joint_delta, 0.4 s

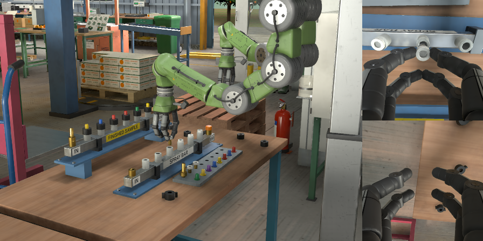R joints 40 -4 75 38 125 141 -5, 432 -496 204, 0 0 -100, 0 100 0, 28, tips 18 -22 147, 18 21 147, -18 21 147, -18 -21 147. L joints -14 -2 43 71 123 144 37, 497 92 128, 0 0 -100, 16 99 0, 15, tips 18 16 146, 18 -15 146, -18 -6 143, -18 6 143. Torso joints 790. Base. Camera -148 1669 633, 34 -91 -26, -94 -35 0

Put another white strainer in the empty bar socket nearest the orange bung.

R500500500500500500500501t500500500i500500500m500500500r500500500 L501507477505519475518485t500488495i499517493m500508496r500492496 B500500500
